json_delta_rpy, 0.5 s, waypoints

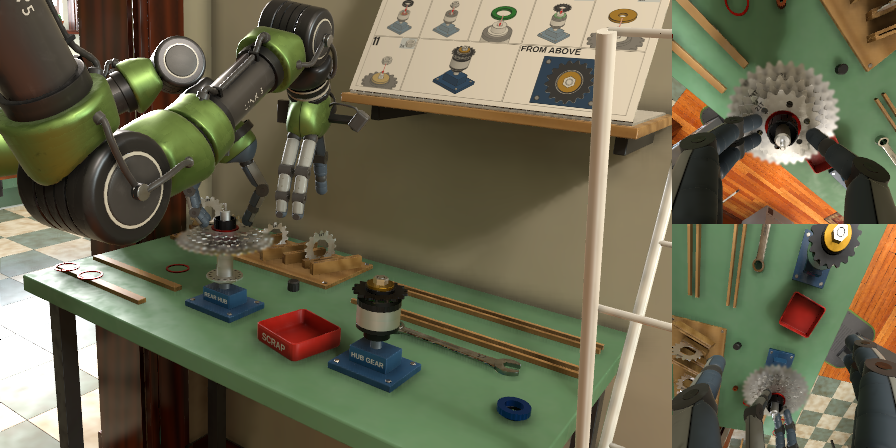R 584 12 200, 0 0 -100, -79 -61 0, 126, tips 0 -75 146, 12 74 147, -12 74 147. L 523 141 145, 0 -1 -100, 85 -52 0, 48, tips 0 33 145, 12 -32 146, -12 -32 147. Base. Camera 50 -757 435, 58 76 -28, 80 -60 5

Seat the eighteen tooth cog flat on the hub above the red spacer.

{"right": {"position": {"x": 0.1, "y": -0.2, "z": 0.0}, "rotation": {"roll": -0.1, "pitch": 0.0, "yaw": 0.0}, "index": {"index_x": 0.0, "index_y": -0.1, "index_z": 0.0}, "middle": {"middle_x": 0.0, "middle_y": -0.1, "middle_z": 0.0}}, "left": {"position": {"x": 16.3, "y": 61.6, "z": 24.6}, "rotation": {"roll": 6.9, "pitch": -3.6, "yaw": -13.8}, "grip": 0.19, "thumb": {"thumb_x": 0.0, "thumb_y": -12.0, "thumb_z": 0.0}, "index": {"index_x": 0.0, "index_y": 11.9, "index_z": 0.0}, "middle": {"middle_x": 0.0, "middle_y": 13.0, "middle_z": 0.0}}, "base": {"forward": 0.1, "left": 0.1, "turn_left": 0.0}}
